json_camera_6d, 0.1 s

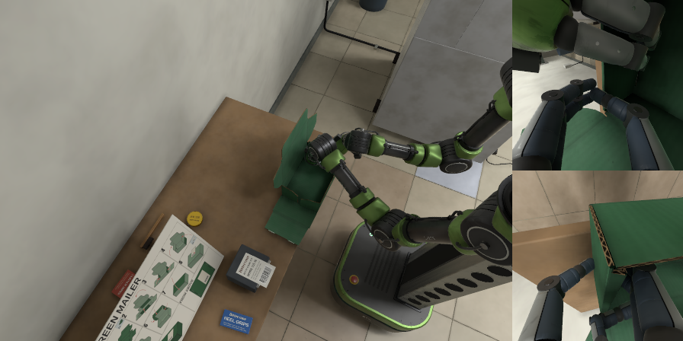R 292 -56 1409, -44 41 80, -40 70 -59, 3, tips 0 -11 143, 12 10 145, -12 10 145. L 251 -106 1370, 27 -37 89, -42 79 45, 0, tips 0 -2 139, 12 -10 147, -12 -11 147. Base. Camera 2043, -1 -48 -88
{"right": {"position": [0.292, -0.056, 1.409], "rotation": [0.804, 0.578, 0.139, -0.405, 0.703, -0.585], "gripper": 0.003, "thumb": [0.000, -0.011, 0.143], "index": [0.012, 0.010, 0.145], "middle": [-0.012, 0.010, 0.145]}, "left": {"position": [0.251, -0.106, 1.370], "rotation": [0.870, 0.491, -0.055, -0.416, 0.788, 0.454], "gripper": 0.000, "thumb": [0.000, -0.002, 0.139], "index": [0.012, -0.010, 0.147], "middle": [-0.012, -0.011, 0.147]}, "base": [0.000, 0.000, 0.000]}

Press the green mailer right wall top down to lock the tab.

{"right": {"position": [0.291, -0.057, 1.407], "rotation": [0.803, 0.579, 0.141, -0.404, 0.703, -0.586], "gripper": 0.000, "thumb": [0.000, -0.001, 0.138], "index": [0.012, 0.003, 0.142], "middle": [-0.012, 0.000, 0.141]}, "left": {"position": [0.254, -0.101, 1.377], "rotation": [0.870, 0.488, -0.065, -0.411, 0.793, 0.450], "gripper": 0.017, "thumb": [0.000, 0.025, 0.149], "index": [0.012, -0.010, 0.147], "middle": [-0.012, -0.010, 0.147]}, "base": [0.000, 0.000, 0.000]}
